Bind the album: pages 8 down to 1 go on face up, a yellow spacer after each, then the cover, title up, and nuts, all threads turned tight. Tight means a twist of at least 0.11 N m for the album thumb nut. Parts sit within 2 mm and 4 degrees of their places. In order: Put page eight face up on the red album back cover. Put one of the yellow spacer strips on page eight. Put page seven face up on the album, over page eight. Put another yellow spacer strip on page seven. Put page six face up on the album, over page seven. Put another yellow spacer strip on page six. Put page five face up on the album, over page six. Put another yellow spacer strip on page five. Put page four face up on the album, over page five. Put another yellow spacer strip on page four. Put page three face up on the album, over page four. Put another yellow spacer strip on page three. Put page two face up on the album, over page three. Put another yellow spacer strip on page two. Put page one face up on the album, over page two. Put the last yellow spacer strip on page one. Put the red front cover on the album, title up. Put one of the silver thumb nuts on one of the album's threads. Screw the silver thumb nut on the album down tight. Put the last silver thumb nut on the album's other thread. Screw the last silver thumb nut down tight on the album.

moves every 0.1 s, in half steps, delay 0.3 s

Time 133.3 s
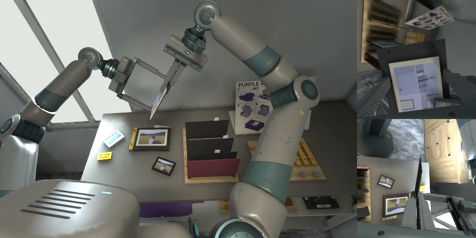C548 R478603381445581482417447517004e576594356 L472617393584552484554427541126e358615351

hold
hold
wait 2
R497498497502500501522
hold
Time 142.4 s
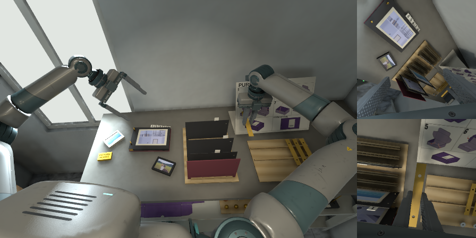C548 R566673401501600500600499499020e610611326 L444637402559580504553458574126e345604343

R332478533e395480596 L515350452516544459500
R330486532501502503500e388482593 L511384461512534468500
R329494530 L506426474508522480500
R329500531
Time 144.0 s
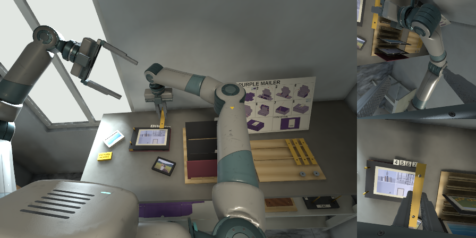C548 R460684424500600499600499497020e529613374 L448597390583554486555428542126e345603343

R394582518
R419566513
R451540509
hold
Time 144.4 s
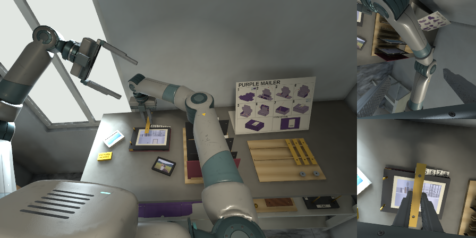C548 R441697428500600499600500496020e510620374 L447597390583554486555428542126e345603343

R496506500
hold
hold
hold
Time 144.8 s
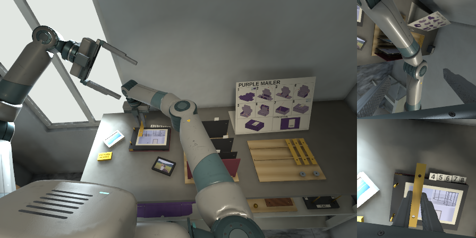C548 R433704429500600500600500496020e495626371 L447597390583554486555428542126e345603343

hold
hold
L505498498
R505496498 L508498497
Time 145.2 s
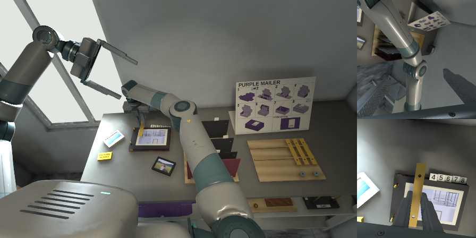C548 R433704429500600500600500496020e495626371 L447597390583554486555428542126e345603343

hold
hold
hold
hold
R485502483
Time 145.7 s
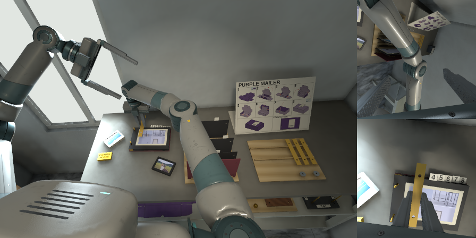C548 R433704429500600500600500496020e495626371 L448597390583554486555428542126e345603343

R466508472
R446516457e451510487
R437518454
R437518454
R444518456
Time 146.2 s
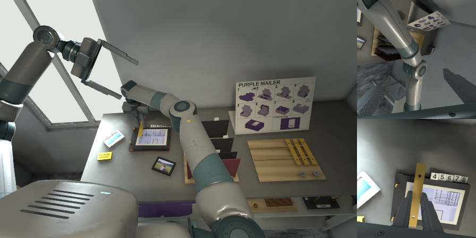C548 R431704428500600500600500496020e495627371 L448597390583554486555428542126e345603343

R461514468
R478512480
R491510490
R498510495
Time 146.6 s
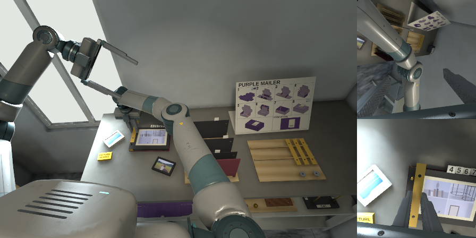C548 R420708421500600500600500496020e486628368 L448597390583554486555428542126e345602343

R501512496
R503516497
R503528497
R503536497
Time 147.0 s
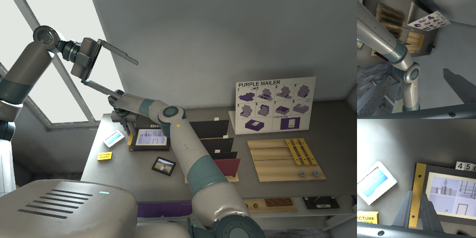C548 R418710419500600500600500496020e485630368 L448597390583554486555428542126e345602343

R503532497
R503518497500500500500
hold
hold
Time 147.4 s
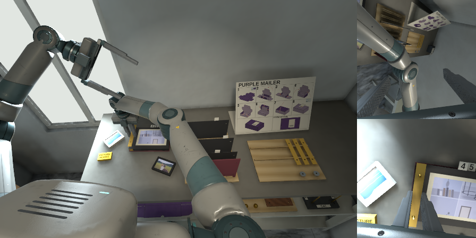C548 R418714419500600500600500496020e484632367 L448597390583554486555428542126e345602343

hold
R503496497500500500510
R503496497500500500506
hold
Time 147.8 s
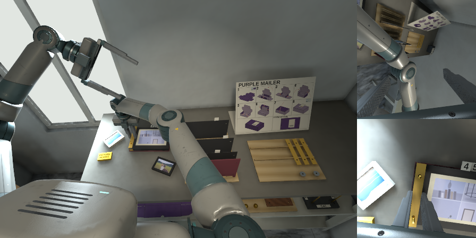C548 R418716420500600500600500496020e484634367 L448597390583554486555428542126e345602343

hold
R503494497
R503472497
R506446496500498500500
R521420491498490499500e528452515
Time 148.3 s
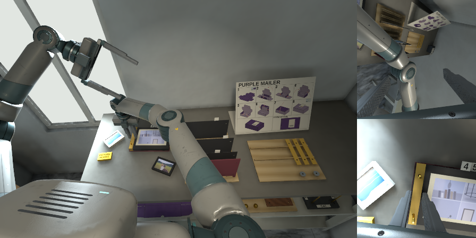C548 R418716420500600500600500496026e483634367 L448597390583554486555428542126e345602343

R541406484496478499500e551442524
R576402472493458495500e584436531
R606404460490438494500
R627408449488424491500
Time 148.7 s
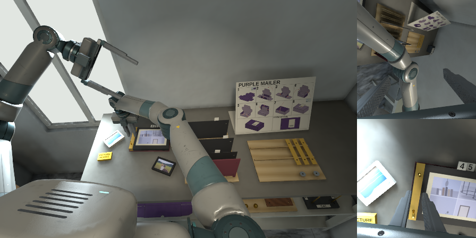C548 R418710419500600500600500497026e486630368 L448597390583554486555428542126e345602343

R637414442487418490500
R638418434487416490500
R639420430485416490500e627450505
R640424424485416490500e623452499
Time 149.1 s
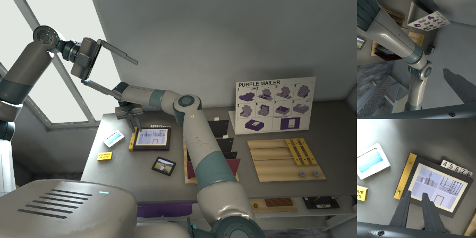C548 R431696414504600497597497525026e502620373 L448597390583554486555428542126e345602343

R640428422485418490500e619456493
R640436418487422490500e619462487
R641442416487424490500e617466482
R640446411487428490500
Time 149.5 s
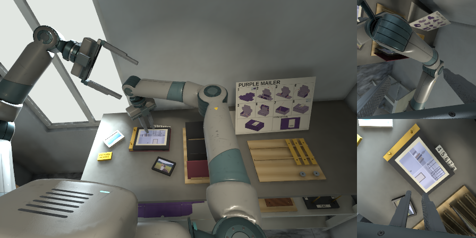C548 R455682403512599494572496569026e528610374 L448597390583554486555428542126e345602343

R639452409487430490500e618466469
R641460405488438491500e623464460
R639468404490444492497e617458454
R637476403492452493500e617464447
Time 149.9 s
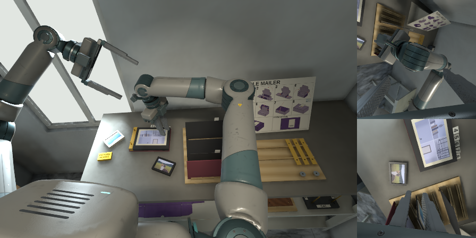C548 R476673390519598494539498592026e548604370 L448597390583554486555428542126e345602343

R629486407491458494500
R604506427493470495500
R574526449494482498500
R541528473
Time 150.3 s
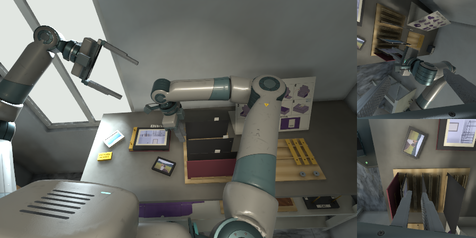C548 R495668377524597496513501599023e563599364 L448597390583554486555428542126e345602343

R518520488496496499500
hold
hold
hold
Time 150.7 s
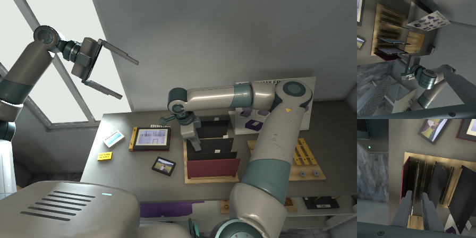C548 R509671367525597497499503600023e575600358 L448597390583554486555428542126e345602343

hold
hold
hold
hold
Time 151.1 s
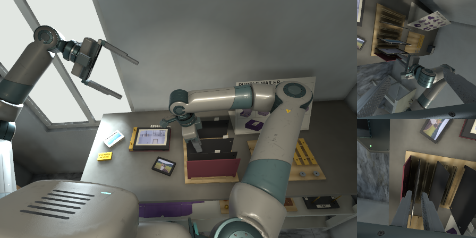C548 R509672367526597496498504600023e576601358 L448597390583554486555428542126e345602343

R497498497
hold
hold
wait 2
R508524497
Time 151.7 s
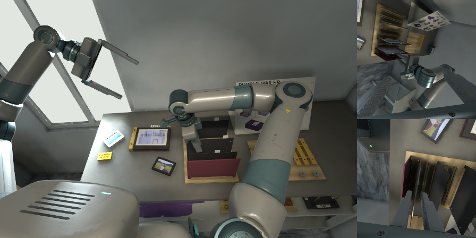C548 R509672367526597496498505600023e576601358 L448597390583554486555428542126e345602343

R517552496503502499500
R526578495
R528590494
R526590495
R522580494
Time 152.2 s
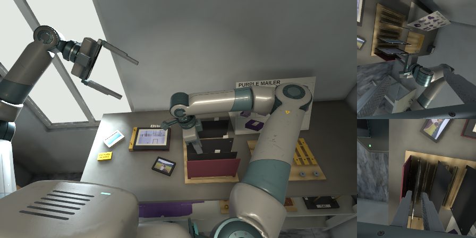C548 R511678367526596496499504600023e577604358 L448597390583554486555428542126e345602343

R515554495
R508530497
hold
R499502497500500500477
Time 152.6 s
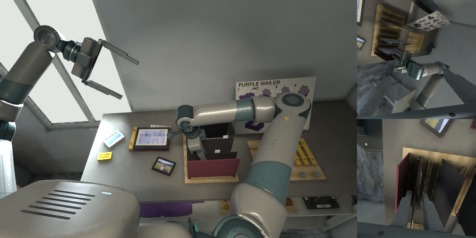C548 R515690366526596497500504600023e579611357 L448597390583554486555428542126e345602343

R499498497
hold
hold
hold
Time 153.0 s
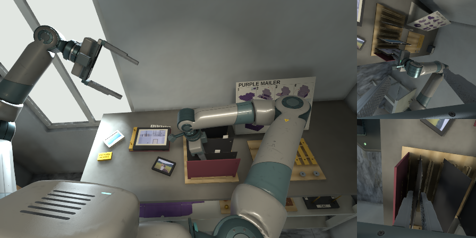C548 R515693366526596497499504600005e580613356 L448597390583554486555428542126e345602343

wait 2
R498476499e497482501 L511512504
R497452501e496468500 L523526513501502498500
R492424503 L539544522
R486402503 L550554526501504496500
R477380504 L553552519
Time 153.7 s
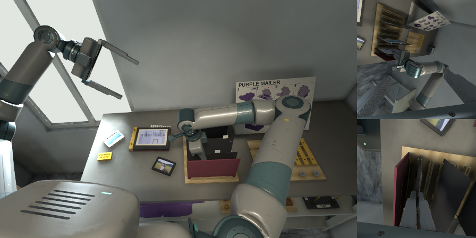C548 R515692366526596497499503600004e580613356 L449597390583554486555428542126e345603343

R471360504 L548542508
R466346504e468392498 L532526500
R463338502500498500500e463370490
R457336505500490506500e466358476
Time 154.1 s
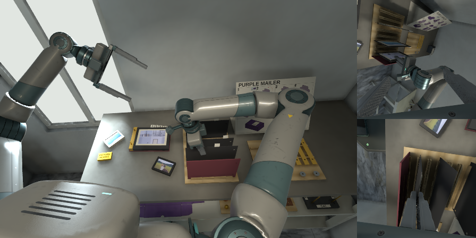C548 R513679367526596497499504600004e579605356 L455605394583553484555427541126e350607347

R451342509501478513500e477382472
R446358517505456526500e499424470
R441378524506434539500e519468473
R437394529509416549500e537502476
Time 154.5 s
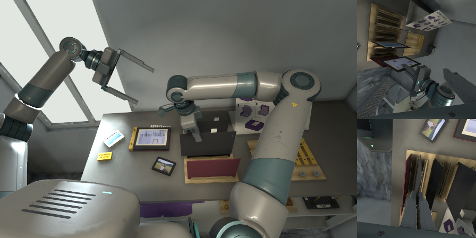C548 R507652368525597497497504600004e573581354 L460608395583553484554427541126e352610348

R436402533508406555500e546524482
R432404531509402559500
R430402530509400559500
R430402526511398560500
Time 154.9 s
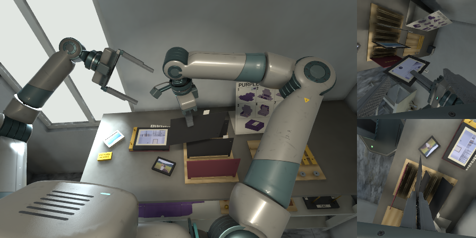C548 R498632372504600505463497593004e578578349 L460608395583553484554427541126e352610348

R433404523511400560500
R441410520510408556500
R448420516509420549500
R460438510507438537500
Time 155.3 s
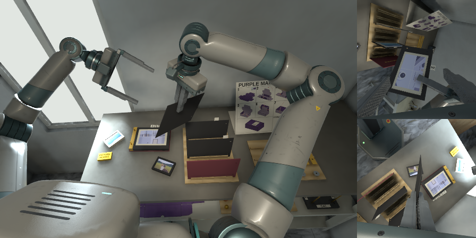C548 R488619377474596503428478566004e581583349 L460608395583553484554427541126e352610348

R470454505504456527500
R482472502502474516500
R490484498501486509500
hold
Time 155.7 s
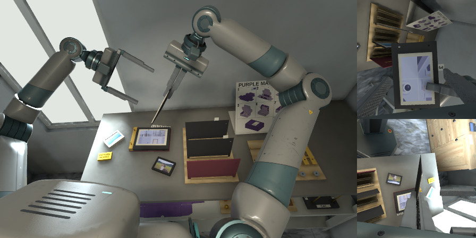C548 R479606380448585488416452524004e578591354 L460608395583553484554427541126e352609348

hold
hold
hold
hold
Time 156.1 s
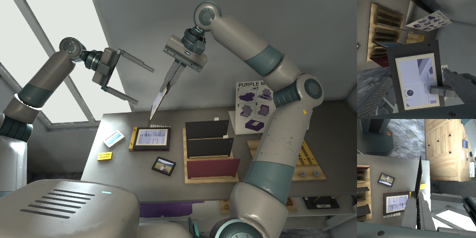C548 R478603381445582484417447516004e577592355 L460608395583553484554427541126e352609348

hold
L495498496
R498498495
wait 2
R499498497
L499498497
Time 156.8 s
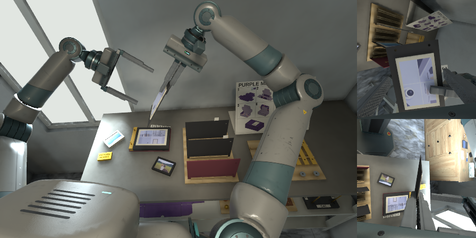C548 R478603381445582484417447516004e577592355 L459608395583553484554427541126e352610348

hold
L501500496
L519512495
L537524493500502500500
L556536490e530522516
L565540487e532520517
L559534487e525520512
